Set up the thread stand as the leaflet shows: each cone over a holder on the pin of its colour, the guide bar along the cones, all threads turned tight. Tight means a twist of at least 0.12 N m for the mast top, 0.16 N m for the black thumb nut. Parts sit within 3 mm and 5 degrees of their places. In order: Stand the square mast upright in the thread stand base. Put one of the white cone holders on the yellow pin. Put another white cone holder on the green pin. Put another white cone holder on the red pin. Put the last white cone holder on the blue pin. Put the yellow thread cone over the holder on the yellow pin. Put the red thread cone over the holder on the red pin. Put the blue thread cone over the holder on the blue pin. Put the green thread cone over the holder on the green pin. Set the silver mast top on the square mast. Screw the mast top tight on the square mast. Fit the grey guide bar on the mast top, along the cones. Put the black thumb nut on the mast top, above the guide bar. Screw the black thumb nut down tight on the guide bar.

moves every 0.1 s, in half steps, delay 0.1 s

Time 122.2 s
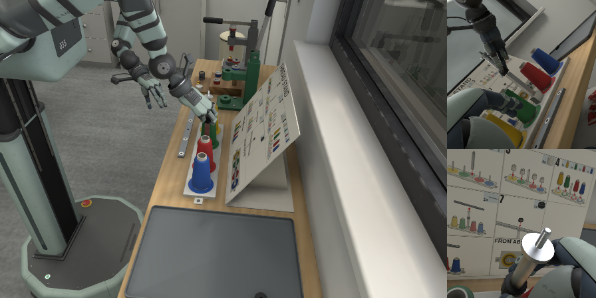C539 R495630444518588543581512442022t512525604i521558605m506561606r492534549e452529403 L449650488535587464439550562080t513511603i520411604m505411605r492466556e422577570

R504498500500410500500t500492501i499506500m499506500r500500503
R506498502502406498500t500492501i499507500m499505500r500500504
R508498502502400498500m499502500r500500505
R506498502500394498500t500496500i500501500m500499500r500500504
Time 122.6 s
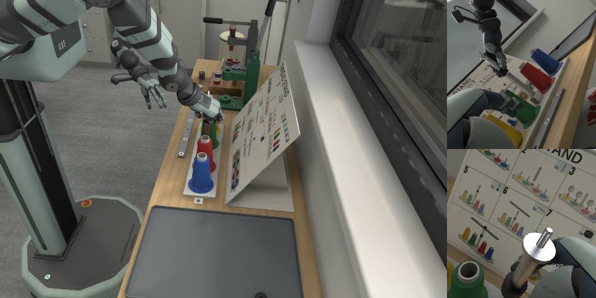C539 R495630443488589544599513501033t512518604i520563605m506565605r492534551e451530385 L449650488535587464439550562080t513511603i520411604m505411605r492466556e422577570

R506498502500390498500
R504500504502390498500
R502500504502392498500t501504500i500498500m500497500
R498500506500392498500t501508500i500495500m500494500
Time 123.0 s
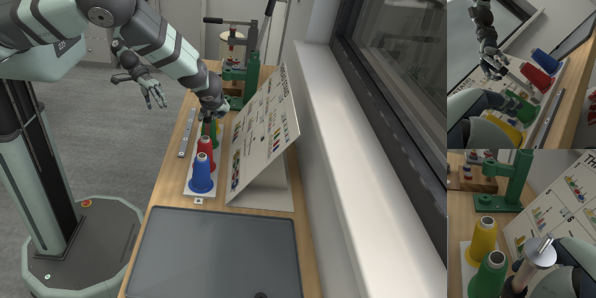C539 R496630444460589522568512572037t512515604i520564605m505564605r492534555e454538384 L449650488535587464439550562080t513511603i520411604m505411605r492466556e422577570

R496498504500404498500t500511500i500491500m500491500
R494498502500424500500t500509500i500489500m500490500
Rt500502499i500500499m500499499
R496498498500514500500t500509497i500500499m500499498r500500498
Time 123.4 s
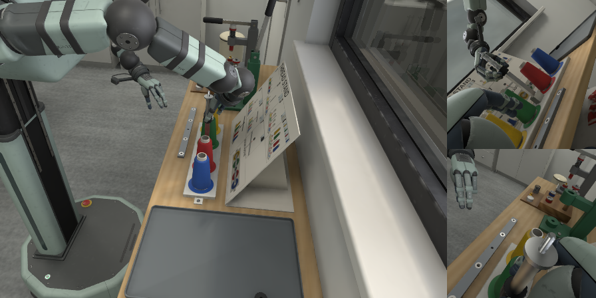C539 R496630444456589492506512599022t513522605i520556605m505556606r492534555e459552396 L449650488535587464439550562080t513511603i520411604m505411605r492466556e422577570

R498498494500558500500t501517494i499498498m499496497
R498498492500588502500t501518494i499495499m499494497r500500497
R496496494500602502500t502518494i499493498m499491497
R496496496500608500500t501511497i500497500m500493498r500500498e473442445
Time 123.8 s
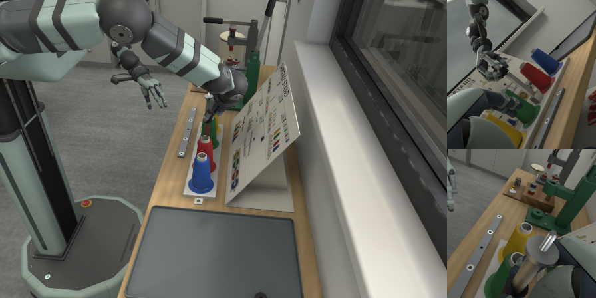C539 R495631444455589507538512592018t513525603i519555604m505557604r492534553e457544390 L449650488535587464439550562080t513511603i520411604m505411605r492466556e422577570

R496496496500608500500r500500498
R494496494500608500500r500500498
R492498496500604500500t503512496i499497499m500491497r500500498
R490498496500600502500t503514496i499495499m500490497r500501498
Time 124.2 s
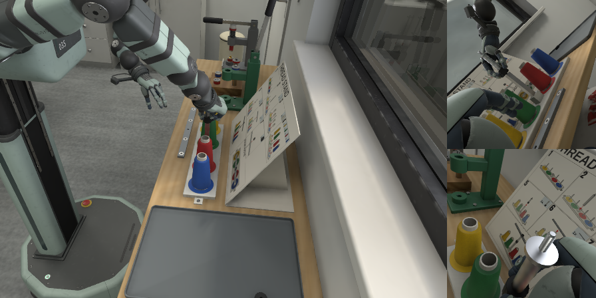C539 R495630444473589537592512536018t512525603i520554604m505558605r492534551e452533381 L449650488535587464439550562080t513511603i520411604m505411605r492466556e422577570

R490500498500596502500t503516495i499494498m500488496r500501498
R490502498500592502500t503515495i499493498r500501498
R488500498500588502500t502513496i499494498m499489496
R490500500498578500500t501505499i499498500m499495499r500500501
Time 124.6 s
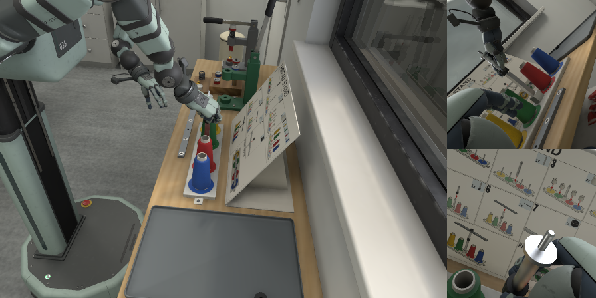C539 R495630444505589546593513467017t513526603i520555605m506558605r491535548e451529394 L449650488535587464439550562080t513511603i520411604m505411605r492466556e422577570

R490500500498564502500t499500500i499500500m499500500
R490500498500540502500t499499500i500501500m500501500
hold
R494502498500504502500t500499500i500500499m500500499
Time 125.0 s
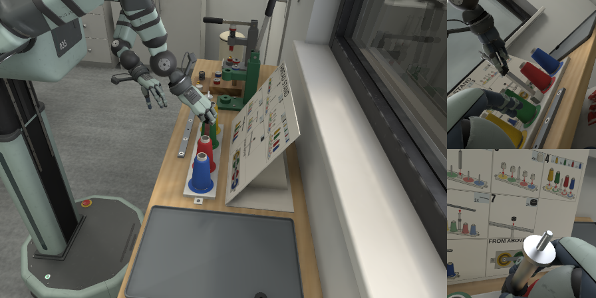C539 R495630444525589539569512429021t513525604i520558605m505560606r492535549e451530410 L449650488535587464439550562080t513511603i520411604m505411605r492466556e422577570

Rt500498500i500501500m500502500
Rt500492500i500505500m500506500r500499501
Rt500491500i500506500r500499503
Ri499506500m500503500r500499504
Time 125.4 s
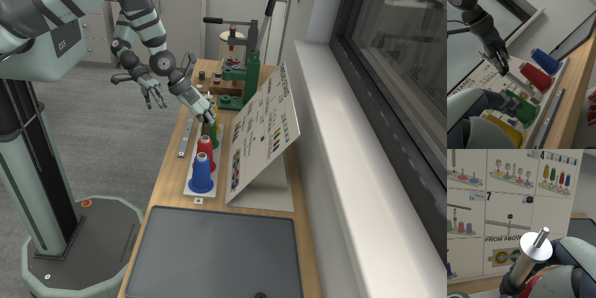C539 R495630444525589539568512427026t513523604i520560605m505562605r492535549e451531411 L449650488535587464439550562080t513511603i520411604m505411605r492466556e422577570

R498500498500498500500i500502500r500500504
R500500496500482500500t500498501m500499500r500500503
R500500494500460498500r500500502
R502498494502438498500m500499500
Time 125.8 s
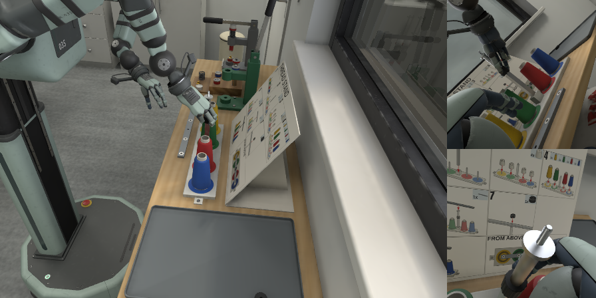C539 R495630444522589540572512431037t513515604i520565605m505565605r492534554e451530409 L449650488535587464439550562080t513511603i520411604m505411605r492466556e422577570

R502498494502422500500r500500501
R504496496500414500500
R506494498500410498500
R506494500502406498500
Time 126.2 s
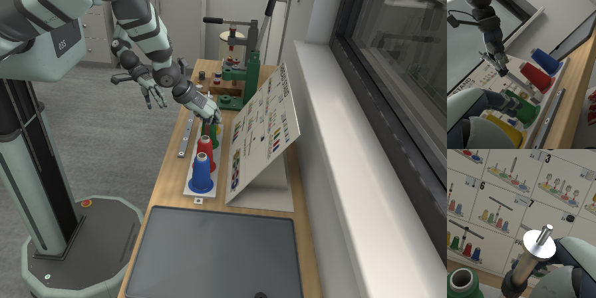C539 R495631443499589545596513477037t513515605i520564605m505564605r492534555e451529391 L449650488535587464439550562080t513511603i520411604m505411605r492466556e422577570

R506496502502398498500
R506498504500392498500
R506498504500390498500
R502500504500390498500t500502500i500499500m500498500
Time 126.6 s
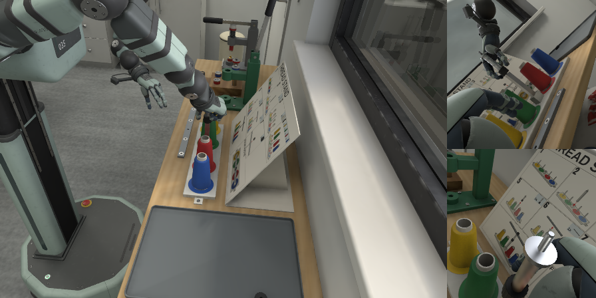C539 R495630444469589533587513548037t513515605i520564605m505564605r492534555e452534382 L449650488535587464439550562080t513511603i520411604m505411605r492466556e422577570

R498500504500392498500t500506500i500495500m500495500
R496500506500396500500t500509500i500492500m500492500
R496498504500414500500t500511500i500490500m500490500
R494498500500442500500t500505500i500496500m500495500
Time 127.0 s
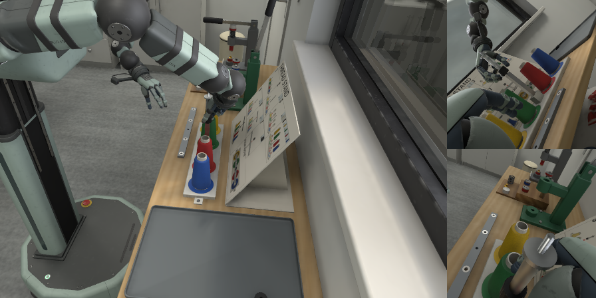C539 R496630444455589501526512596028t513519605i520560605m505560605r492534555e458547392 L449650488535587464439550562080t513511603i520411604m505411605r492466556e422577570

R496496498500490500500t499499499i500496500m500495500
R498498496500536500500t499506498i500499500m500498499
R498498492500574500500t500515496i499495499m500494498r500500498
R496496490500598502500t502523493i499492498m500491496
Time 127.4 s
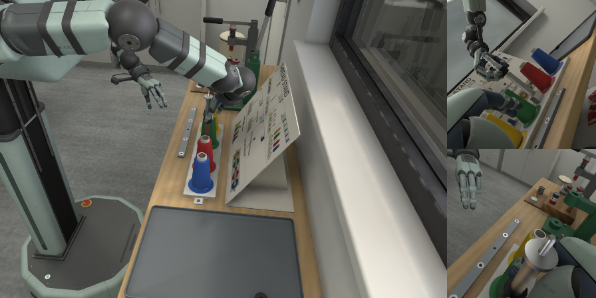C539 R495631444455589495514512598021t513520605i520554605m505555606r492534555e459550395 L449650488535587464439550562080t513511603i520411604m505411605r492466556e422577570

R494496492502606502500t502517495i499495498m500492496r500500497e473438435
R494496494500608500500t503515496m499490496e473450447
R494496494500608500500t504516495i499495498m499488495r500500498
R492498496500606500500t504517494i499493498m499487495r500500498
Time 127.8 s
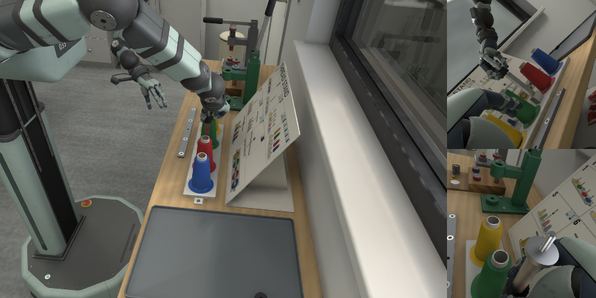C539 R495631444464589528578512562017t512525604i520553605m506557606r492534553e453536382 L449650488535587464439550562080t513511603i520411604m505411605r492466556e422577570

R490498496500602502500t504519493i499492497m499486494r500500498
R490498496500598502500r500500498
R488500498500594502500t503518494m500485494r500500498
R488500498500590502500r500501498
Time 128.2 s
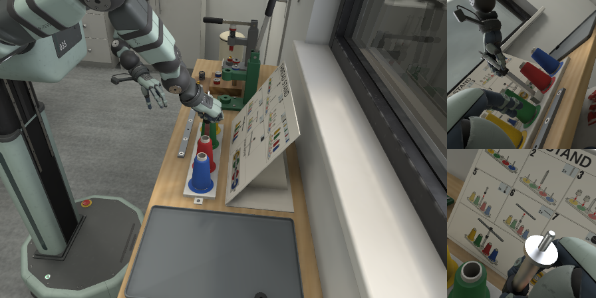C539 R495631444493589546599513491016t513526604i520553605m504557606r492534550e451530386 L449650488535587464439550562080t513511603i520411604m505411605r492466556e421577570

R488498500500584502500t501511497i499495499m500491497r500500499 L496498498
R488498500498572502500t500502500i500499500m499498500r500500501
R490500500498544500500t500499500i499500500m499500500
R492500496500498500500i500500499m499500500
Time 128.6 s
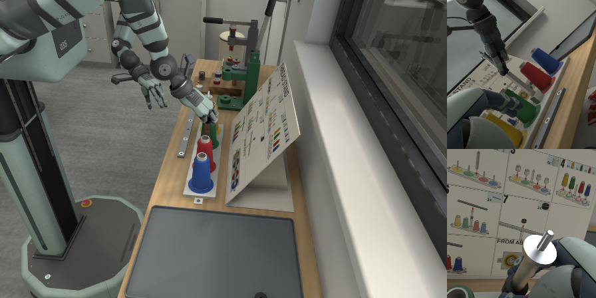C539 R496630444520589542576512436018t513526604i521555605m505558606r492534549e451530406 L449650488535587464439550562080t513511603i520411604m505411605r492466556e422577570

R494500494500458502500t500499499i499500499m499500499
R498502494500430502500t500498499m499500499
R502502496500416500500t500495500i499501500m500503499
R504498500500410500500t500491500i499506500m500507499r500500502
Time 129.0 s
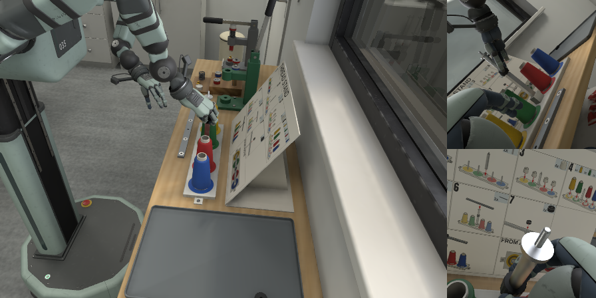C539 R495630443511589545588512454022t513524604i521558605m504560606r492534550e451529398 L449650488535587464439550562080t513511603i520411604m505411605r492466556e422577570

R506498502500406498500i499507500m501505500r500500504
R506498504500402498500i499507500m501502500r500500504
R506498502500394498500t499497500i500502500m501499500r500500503
R506498502502390498500r500500502
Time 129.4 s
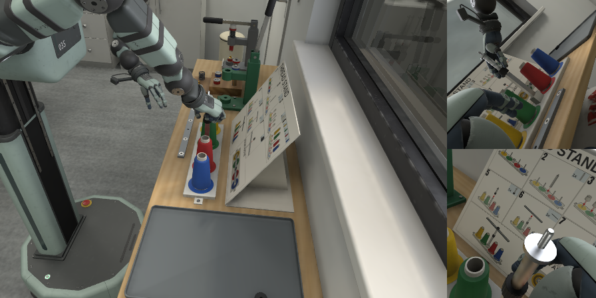C539 R495631444480589541597513520036t513516604i520565605m505566605r492534553e451532382 L448650488535587464439550562080t513511603i520411604m505411605r492466556e421577570

R506498504502390498500
R502500504500390498500t500503500i500497500m500497500
R498500506500392500500t500507500i500494500m500494500
R496498504500404500500t500510500i500491500m500491500
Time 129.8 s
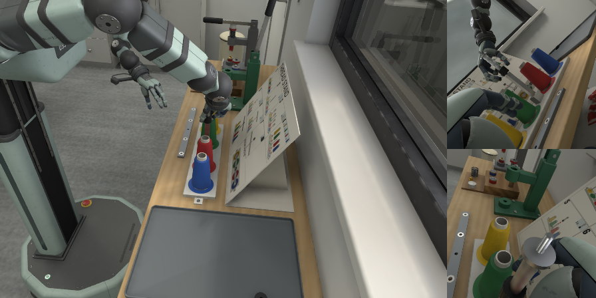C539 R496630444457589514552512584036t513515604i520564605m505564605r492534555e456542387 L449650488535587464439550562080t513511603i520411604m505411605r492466556e421577570

R494498502500426500500t500510500i500490500m500490500
Rt500501500i500501500m500499500
R496498498500514500500t500506498i500500499m500500498r500500499
R498498494500556500500t501514495i499498498m500496497r500500497
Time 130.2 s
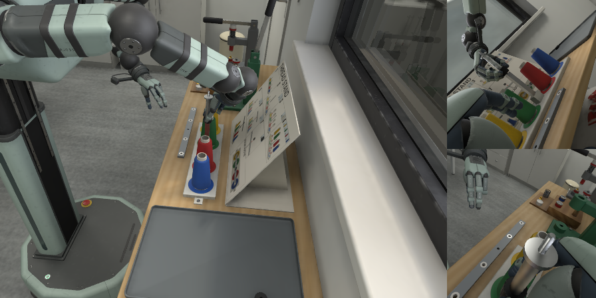C539 R496630444456589490502512599021t513521605i520555605m505556606r492534555e459553397 L449650488535587464439550562080t513511603i520411604m505411605r492466556e421577570

R496498492500588500500t501518494i499493498m500493497
R496496494500604502500m500494498e475434435
R494496494500608502500t502517495i500494499m499491497r500500498
R494496496500608500500m499489497r500500498
